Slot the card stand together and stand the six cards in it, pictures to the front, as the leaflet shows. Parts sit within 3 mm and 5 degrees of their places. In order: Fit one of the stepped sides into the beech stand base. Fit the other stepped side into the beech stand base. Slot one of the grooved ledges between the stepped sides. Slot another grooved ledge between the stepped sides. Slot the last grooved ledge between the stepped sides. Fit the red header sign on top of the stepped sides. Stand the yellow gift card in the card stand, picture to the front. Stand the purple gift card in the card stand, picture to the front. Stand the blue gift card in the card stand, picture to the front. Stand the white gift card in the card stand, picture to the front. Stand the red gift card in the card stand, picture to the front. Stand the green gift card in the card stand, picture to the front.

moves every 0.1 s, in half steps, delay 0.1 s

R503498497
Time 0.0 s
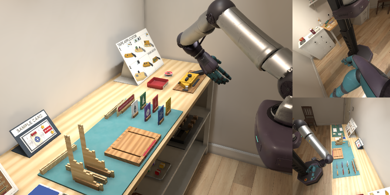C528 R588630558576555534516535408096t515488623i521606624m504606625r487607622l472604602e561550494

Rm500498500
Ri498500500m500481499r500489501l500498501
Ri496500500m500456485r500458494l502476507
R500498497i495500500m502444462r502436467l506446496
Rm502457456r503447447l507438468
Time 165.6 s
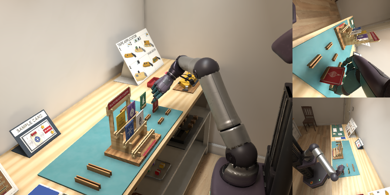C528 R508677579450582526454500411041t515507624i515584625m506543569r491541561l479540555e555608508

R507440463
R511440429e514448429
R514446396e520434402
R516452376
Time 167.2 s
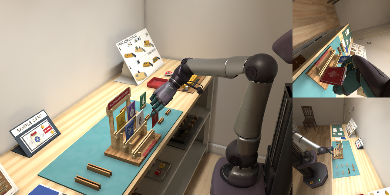C528 R503656510450582527454500411041t515507624i515584625m506543569r491541561l479540555e587586454

R429512383
R428516395
R438526426
R452534458
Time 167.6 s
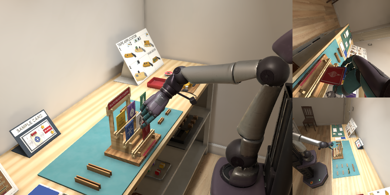C528 R493658491450582527454501411041t515507624i515584625m506543569r491541561l479540555e594587451

R470530483
R484520496
hold
hold
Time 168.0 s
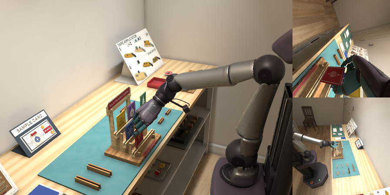C528 R486662486450582527454500411041t515507624i515584625m506543569r491541561l479540555e591587453

hold
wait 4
R500500503
hold
hold
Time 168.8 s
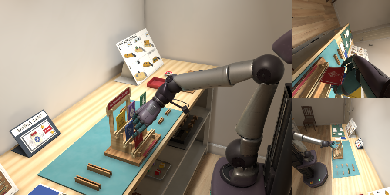C528 R486663486450582526454500411041t515507624i515584625m506543569r491541561l479540555e590587453

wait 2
R501502501
R501506501499498501500
R501510501
R503512500t501505500m500501499
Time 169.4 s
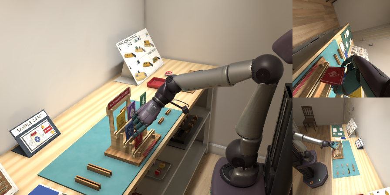C528 R486663486449582526454500411041t515507624i515584625m506543569r491541561l479540555e590587454

R503514500
R503514500
R501516501
R500514500
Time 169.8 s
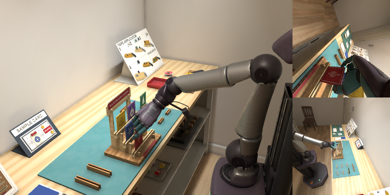C528 R486666486449582525455499411041t516508624i515584625m506544568r491541561l479540555e589587454

R500514500
R500514500
R501512501
R501512501
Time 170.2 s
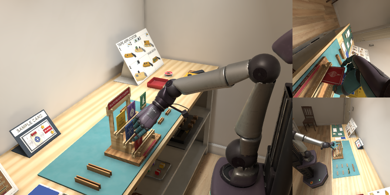C528 R486668486449582525455499411041t516508624i515584625m506544568r491541561l479540555e588586455

hold
hold
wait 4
R503502500
hold
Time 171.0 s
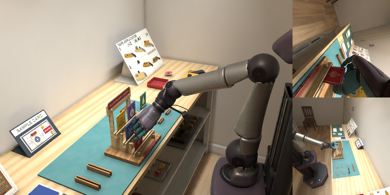C528 R486669486449582526455499411041t515508624i515584625m506544568r491541561l479540555e587586455

hold
Rt500503500i500497500
Rt500501500i500499500
Rt500499500i500501500
Rt500497500i500503500
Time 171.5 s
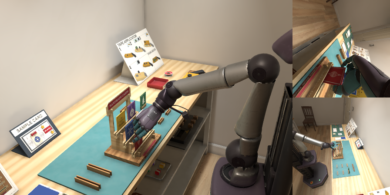C528 R486669486449582525455499411042t515507624i515585625m506544568r491541561l479540555e587586455

Rt500495500i500505500
Rt500493500i500508500m500500503r500500502l500500502
Rt500496500i500506500m500499504r500499503
Rm500499505r500499504
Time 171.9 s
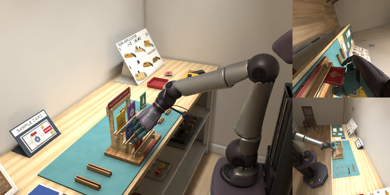C528 R486670486449582525455499411051t514501624i515591625m506544569r491541562l479540556e587586455

Rl500500502
Rm500500502
Rr499500501
Rl500499501
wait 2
R514480494l500499501
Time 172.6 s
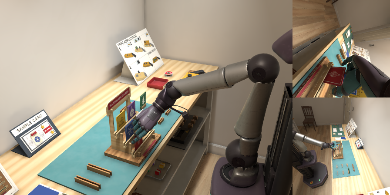C528 R486669486449582525455499411052t514501624i515593625m506543574r490540566l479540559e587586455

R528460490
R547446505
R559450530
R564468570
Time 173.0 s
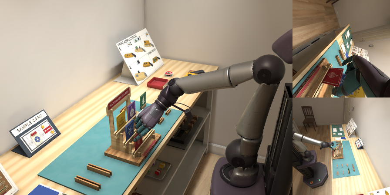C528 R489665485449582526455499411052t514501624i515593625m506543574r490540566l478539560e592587452

R565490601
R559504625
R549512638
R537514643
